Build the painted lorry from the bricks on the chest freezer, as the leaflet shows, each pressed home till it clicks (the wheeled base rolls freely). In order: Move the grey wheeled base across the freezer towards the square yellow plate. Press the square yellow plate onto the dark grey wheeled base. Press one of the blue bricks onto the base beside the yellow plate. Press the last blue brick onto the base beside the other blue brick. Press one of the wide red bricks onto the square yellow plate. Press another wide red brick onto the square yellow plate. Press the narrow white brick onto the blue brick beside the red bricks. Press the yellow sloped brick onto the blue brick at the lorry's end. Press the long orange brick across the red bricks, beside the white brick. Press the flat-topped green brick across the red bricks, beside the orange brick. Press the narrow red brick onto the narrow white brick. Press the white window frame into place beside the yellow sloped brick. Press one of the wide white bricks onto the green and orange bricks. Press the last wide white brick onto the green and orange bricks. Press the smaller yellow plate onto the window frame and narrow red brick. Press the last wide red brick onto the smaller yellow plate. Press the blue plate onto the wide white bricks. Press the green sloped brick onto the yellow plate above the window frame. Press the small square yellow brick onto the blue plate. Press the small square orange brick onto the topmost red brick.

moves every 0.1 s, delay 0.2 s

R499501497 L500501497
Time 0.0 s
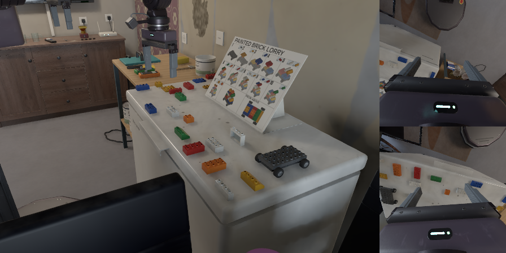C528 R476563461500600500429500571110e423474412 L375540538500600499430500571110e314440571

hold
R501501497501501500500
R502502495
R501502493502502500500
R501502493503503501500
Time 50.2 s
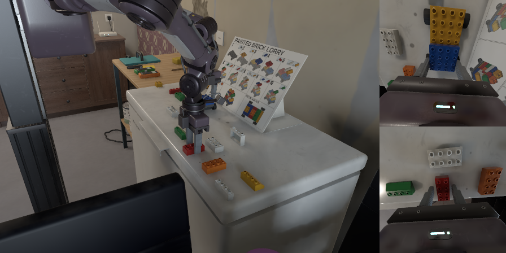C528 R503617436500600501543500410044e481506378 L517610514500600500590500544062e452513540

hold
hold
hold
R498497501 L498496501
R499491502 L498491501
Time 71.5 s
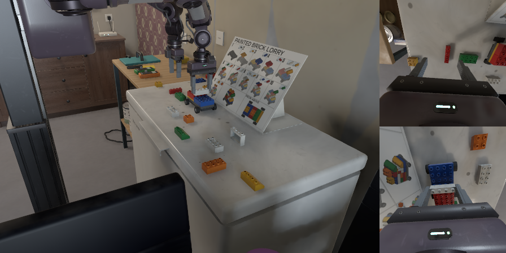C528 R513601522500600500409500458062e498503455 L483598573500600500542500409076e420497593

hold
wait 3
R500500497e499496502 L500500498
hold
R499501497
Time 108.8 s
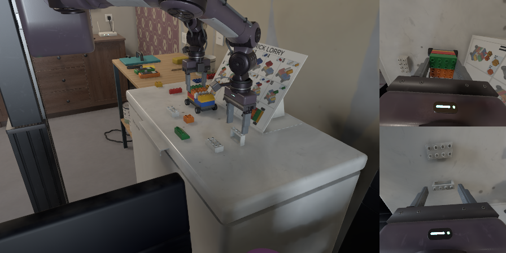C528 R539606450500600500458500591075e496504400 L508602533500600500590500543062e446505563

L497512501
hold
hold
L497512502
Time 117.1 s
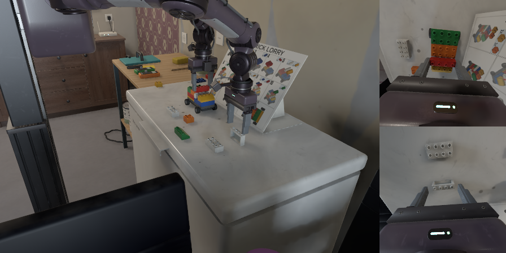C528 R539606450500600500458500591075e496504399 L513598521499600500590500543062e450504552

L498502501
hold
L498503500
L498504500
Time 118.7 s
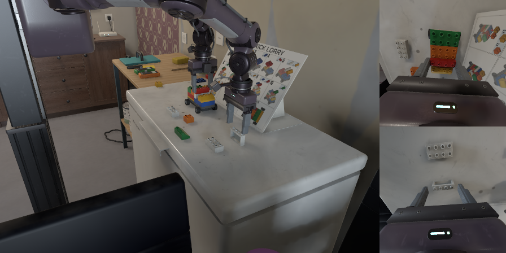C528 R539606450500600500458500591075e496504400 L513600521500600500590500543062e451505551

hold
hold
hold
hold
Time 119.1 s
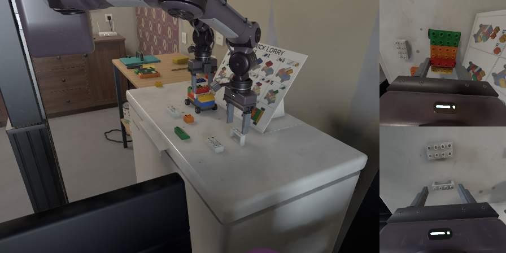C528 R539606450500600500458500591075e496504400 L513600521500600500590500543062e451505551

hold
hold
hold
hold
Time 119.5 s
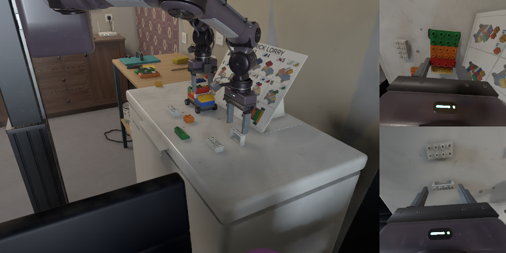C528 R539606450500600500458500591075e496504400 L513600521500600500590500543062e451505551

hold
R499505501 L497505501
R499509501 L497502501
R499513501500499500500 L498501501
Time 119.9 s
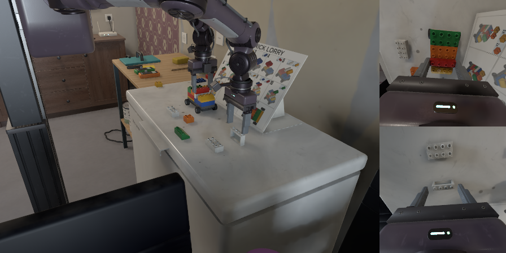C528 R539606450500600500458500591075e496504400 L513600521500600500590500543062e451505551

R498514501 L498500501
R497512500
R498510500499500500476 L498500500500500500513
R499507501
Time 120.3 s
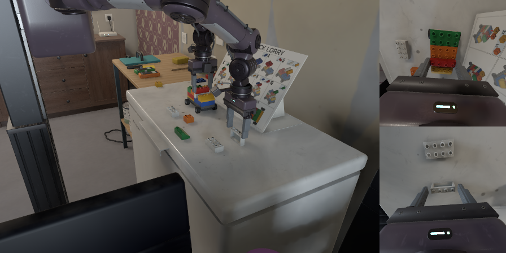C528 R539611450500600500457500590075e496506401 L513600522499600500590501543062e450505552

R499504501
hold
hold
hold
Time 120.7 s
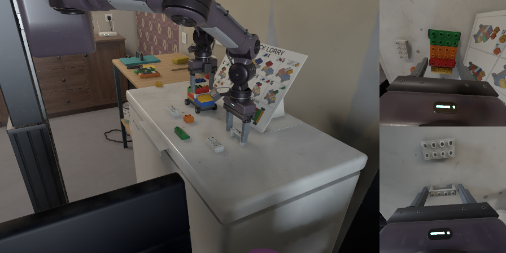C528 R539614450500600499457500590075e497508402 L513600522499600500590501543075e450505552

hold
hold
R498497501500499500500 L498496501
R497492503500498500500 L497491502
R495483509500494500500 L492483506
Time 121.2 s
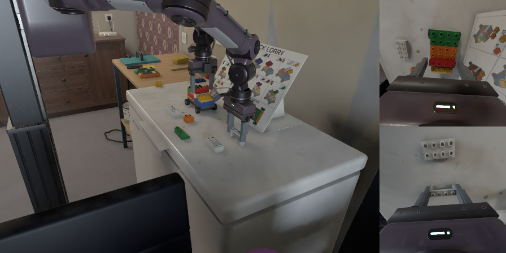C528 R539614450500600500457500590063e497508402 L513599521499600500590501543075e450505552

R493474517500489500500 L486479512500500500469
R489470530500481500500 L475485524
R485470541500473500500e508482521 L464495535e479487545
R482472548500468500500e509481528 L457503543e473481546
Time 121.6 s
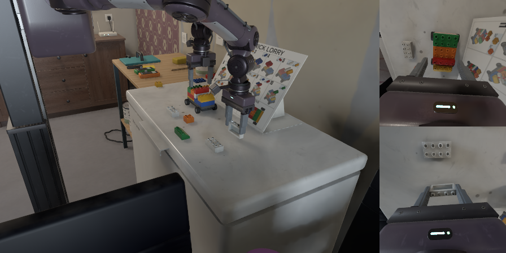C528 R538607454500600500449500586063e497505402 L511593524499600500590500543075e449500557

R481473552500466500500e509483534 L453509545500501500500e469486544
R480475552500465500500e508485538 L458514538e470497538
R480477552500464500500e506484541 L467516529e476503527
R481483552500464500500e504487545 L479514518
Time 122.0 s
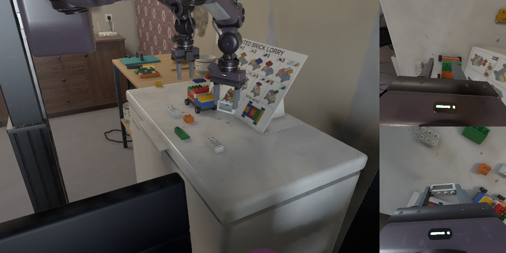C528 R530594474500600500416500554063e500497413 L493593541500600500590500543044e436494578

R482489552500465500500e501489547 L490509508
R482497550501466500500e498492548 L496504503
R483503547501468500500
R485506539501474500500
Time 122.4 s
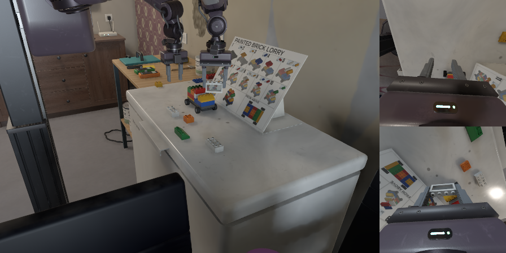C528 R522586497500600500400500502063e502492431 L484598550500600500591500542044e429496587

R488509529500480500500
R493508516500488499500
R497505507501495499500
R498502501501498500500
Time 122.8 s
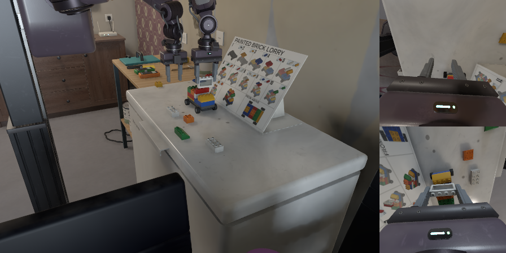C528 R516588514500600500406500465063e499492448 L483598550500600500591500542044e428496587

hold
hold
hold
hold
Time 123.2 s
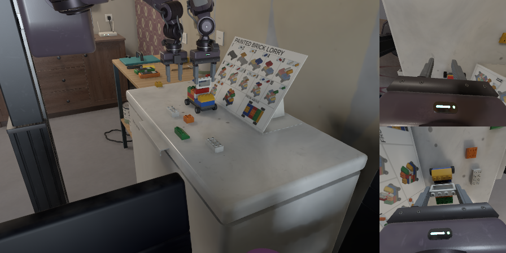C528 R515589517500600500410500457063e499492449 L483598550500600500591500542044e428496587

hold
R500501498 L499501499
hold
R499501498
hold
R499501499
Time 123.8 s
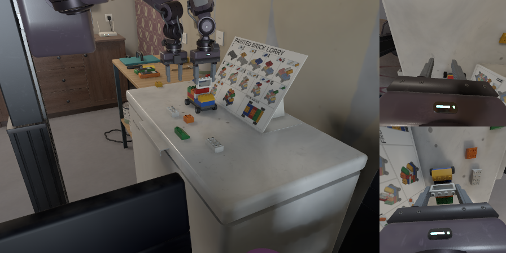C528 R515589517500600500410500457063e499492449 L483598550500600500591500542044e428496587

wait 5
R499501499
R500502500
R500505500
R499508499500499500500
R499511499
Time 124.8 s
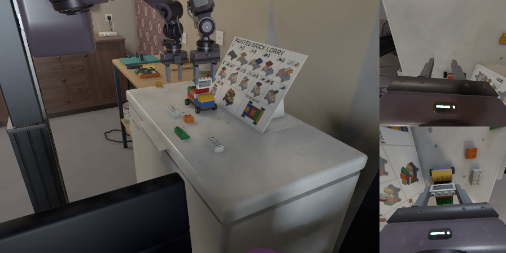C528 R515590517500600500410500457063e499493449 L483598550500600500591500542044e429496587

R499512500
R498511501
R498509500
R499507499 L499500499
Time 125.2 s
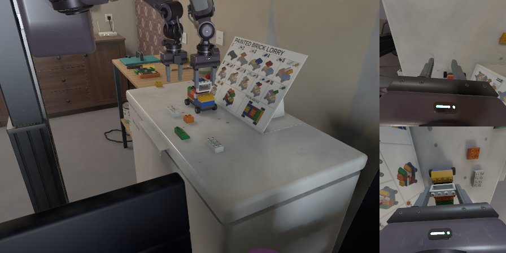C528 R515594517500600500410500456063e499495450 L483598550500600500591500542044e429496587

R499507499
hold
hold
hold
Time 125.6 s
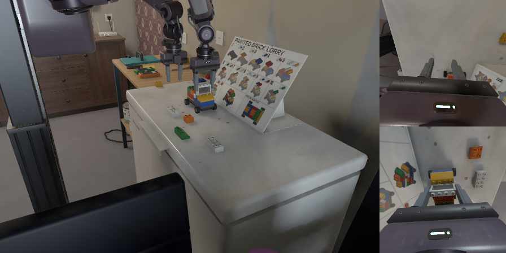C528 R515596517500600500410500456063e499497451 L483598550500600500591500542044e429496587

R500501498
R500498498
hold
L499500499
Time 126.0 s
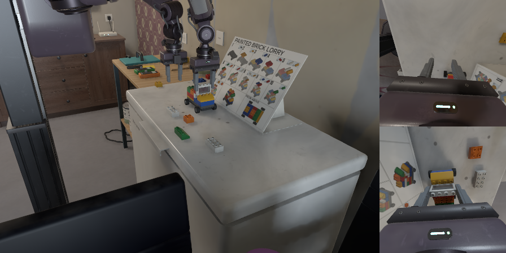C528 R515596517500600500410500456063e499497451 L483598550500600500591500542044e429496587

R498499499
hold
hold
hold
